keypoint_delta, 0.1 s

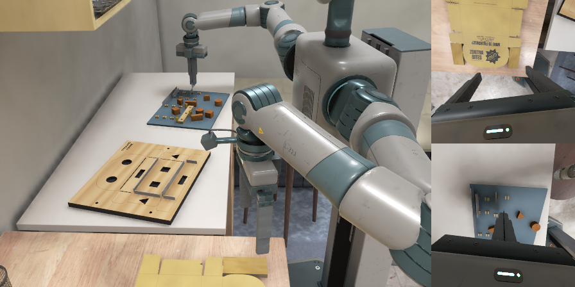R -117 671 1726, -1 100 0, 94 1 -33, 1. L 63 553 634, 0 100 0, -16 0 99, 128. Base. Camera 761, -1 50 87, 100 3 0

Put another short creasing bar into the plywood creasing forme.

R485495438506499500495499498 L500500500 B500500500
